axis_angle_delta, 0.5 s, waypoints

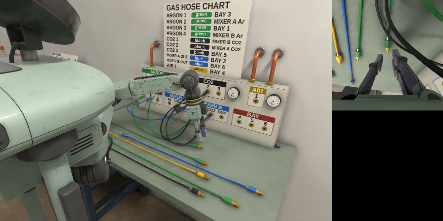R 678 -120 65, 6 -22 -97, 95 31 -1, 24. Base. Camera -8 -458 519, 73 55 -41, 60 -80 -1

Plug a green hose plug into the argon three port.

position: -0.6 1.6 -4.3; rotation: 0.05 -0.25 -0.97 0.8
